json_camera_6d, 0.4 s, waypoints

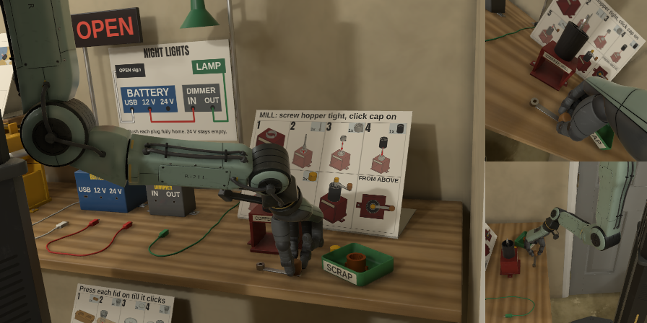R 104 202 1039, 7 97 25, 49 -25 84, 17, tips 20 36 149, 31 70 150, 8 73 150, -13 48 79. Camera 494, -8 -96 -25
{"arm": {"position": [0.104, 0.202, 1.039], "rotation": [-0.870, -0.060, 0.490, 0.488, -0.253, 0.835], "gripper": 0.017, "thumb": [0.020, 0.036, 0.149], "index": [0.031, 0.070, 0.150], "middle": [0.008, 0.073, 0.150], "ring": [-0.013, 0.048, 0.079]}}

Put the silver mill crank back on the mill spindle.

{"arm": {"position": [0.104, 0.193, 1.038], "rotation": [-0.870, -0.060, 0.490, 0.488, -0.254, 0.835], "gripper": 0.000, "thumb": [0.023, 0.066, 0.137], "index": [0.029, 0.057, 0.145], "middle": [0.007, 0.058, 0.143], "ring": [-0.013, 0.048, 0.074]}}
